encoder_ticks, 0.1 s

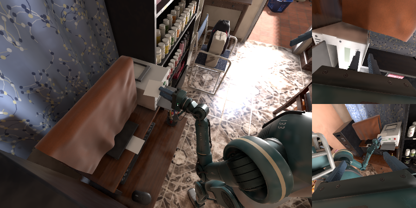R joints 85 43 -16 120 -57 82 23, 278 -100 428, 8 92 -37, 96 -17 -22, 110. L joints 8 1 -4 133 -44 -63 116, 488 326 158, 83 55 -3, 3 1 100, 24. Torso joints 500. Camera 52 517 719, 55 -20 -81, -35 -94 0
3011,2536,1865,3409,1403,2976,2310,110,2143,2056,1997,3567,1553,1331,3368,24,500

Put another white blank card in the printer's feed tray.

3012,2535,1864,3408,1402,2975,2311,110,2182,2004,1952,3502,1372,1295,3435,24,500
